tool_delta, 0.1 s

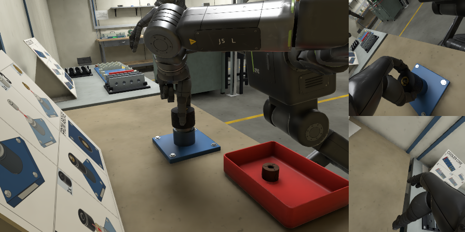R -91 82 951, 0 100 0, -99 0 -17, 96, tips 15 -12 123, 21 106 124, 4 106 125, -13 107 122, -28 104 102. L 7 210 580, -1 100 0, -7 0 -100, 48, tips 15 -16 125, 24 -78 126, 7 -78 126, -10 -42 56, -22 -42 51. Camera 295, -2 34 94, 100 7 0

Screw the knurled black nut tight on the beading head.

R500500500 L499500500501501557485t501458486i497523495m499521493r499500501l500500500
